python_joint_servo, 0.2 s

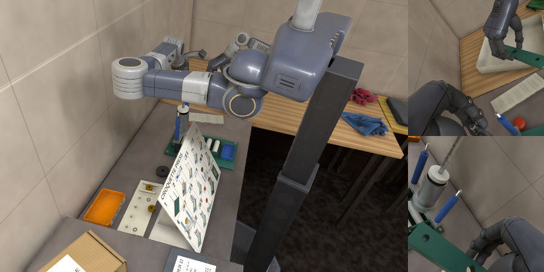R joints 89 58 -84 103 82 -72 -37, 422 -311 1078, 0 1 -100, 71 71 0, 25, tips 15 24 124, 24 64 126, 6 64 124, -10 43 56, -22 42 51. L joints 21 90 -94 93 88 -46 13, 454 -80 1156, -8 -9 -99, -47 88 -4, 3, tips 15 -38 124, 24 -55 125, 6 -55 126, -10 -42 56, -22 -42 51. Torso joints 754. Base. Camera -123 825 1744, 34 -69 -63, -85 -52 10
right.servo_j([1.554, 1.019, -1.467, 1.798, 1.429, -1.249, -0.645])
right.gripper.move(0.025)
right.move_thumb(0.015, 0.024, 0.124)
right.move_index(0.024, 0.064, 0.126)
right.move_middle(0.006, 0.064, 0.124)
right.move_ring(-0.010, 0.043, 0.056)
right.move_little(-0.022, 0.042, 0.051)
left.servo_j([0.373, 1.570, -1.635, 1.630, 1.529, -0.808, 0.231])
left.gripper.move(0.003)
left.move_thumb(0.015, -0.038, 0.124)
left.move_index(0.024, -0.055, 0.125)
left.move_middle(0.006, -0.055, 0.126)
left.move_ring(-0.010, -0.042, 0.056)
left.move_little(-0.022, -0.042, 0.051)
torso.move(0.754)
base.move(0.000, 0.000, 0.000)

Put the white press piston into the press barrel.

right.servo_j([1.555, 1.019, -1.467, 1.800, 1.430, -1.250, -0.644])
right.gripper.move(0.010)
right.move_thumb(0.017, 0.043, 0.119)
right.move_index(0.023, 0.056, 0.123)
right.move_middle(0.006, 0.054, 0.121)
right.move_little(-0.022, 0.042, 0.050)
left.servo_j([0.376, 1.568, -1.650, 1.647, 1.493, -0.794, 0.254])
left.gripper.move(0.000)
left.move_thumb(0.016, -0.052, 0.119)
left.move_index(0.022, -0.048, 0.122)
left.move_middle(0.006, -0.047, 0.122)
left.move_ring(-0.011, -0.042, 0.056)
